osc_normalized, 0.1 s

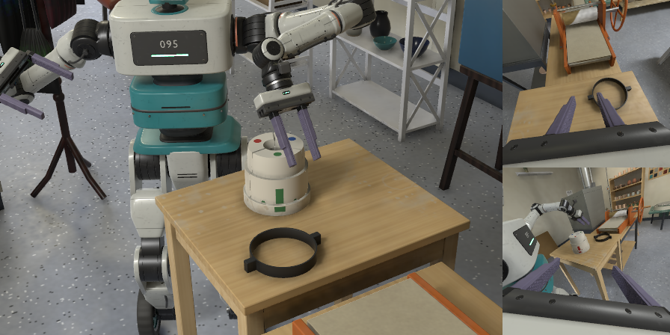R 294 -285 260, 28 90 -34, 82 -41 -41, 128. L 542 345 195, 57 30 -77, 46 -89 0, 52. Base. Camera 1978 292 998, -87 -4 -50, -2 100 -4

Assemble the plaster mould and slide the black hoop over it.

[0.000, 0.000, 0.000, 0.000, 0.000, 0.000, -1.00, 0.025, 0.008, -0.021, -0.006, 0.016, -0.112, 0.19, 0.000, 0.000, 0.000]
